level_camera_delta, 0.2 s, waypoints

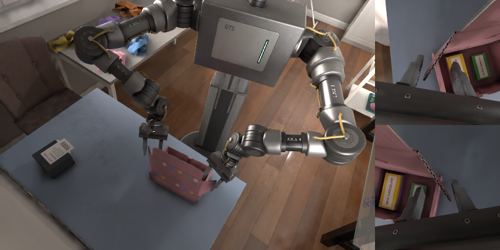R -58 851 491, -4 84 -54, -100 0 7, 49. L 168 848 369, -42 84 -33, -61 0 79, 49. Base. Camera 1016, 8 79 60, 99 -10 0

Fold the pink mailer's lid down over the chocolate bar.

R500455520501501493500 L520455510507501504500 B500500500
